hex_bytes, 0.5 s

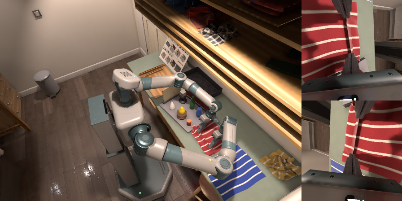R 295 1290 640, -41 89 -19, 81 45 39, 2. L 234 1289 778, -41 89 -20, -80 -45 -39, 2. Base. Camera 1318, -8 75 66, 99 11 0

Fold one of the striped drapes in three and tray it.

8047FF8088058057FDCC07F87FC7FC800800800CBE800800800
